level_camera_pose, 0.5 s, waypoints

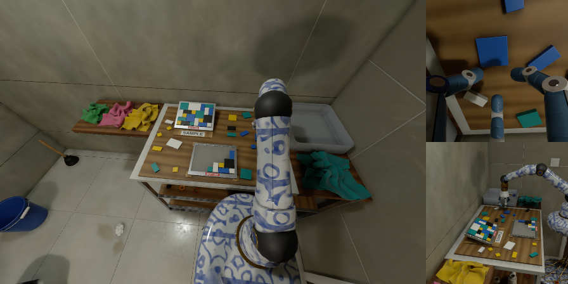R 283 614 578, 5 100 -1, -73 4 69, 42, tips 0 -29 147, 25 15 147, -25 15 147. Base. Head 6 53. Camera 703, 0 80 60, 100 0 0
R571653395505600499427504569042t500500500i500500500m500500500 B500500500 E500500

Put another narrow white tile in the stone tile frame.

R590661410502600501431501573043t500499500i501500500
